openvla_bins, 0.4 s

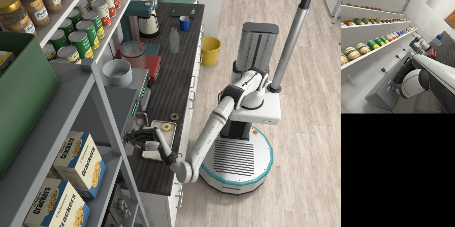R -177 110 1195, -99 -4 10, 8 -88 47, 6, tips 21 54 176, 31 78 178, 5 83 179, -18 74 172, -39 77 155. Camera 2177, -4 -64 -77

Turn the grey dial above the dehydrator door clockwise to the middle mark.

128 128 129 86 124 135 0 129 127 128 128 128 128 128 127 127 128 128 128 128 128 128
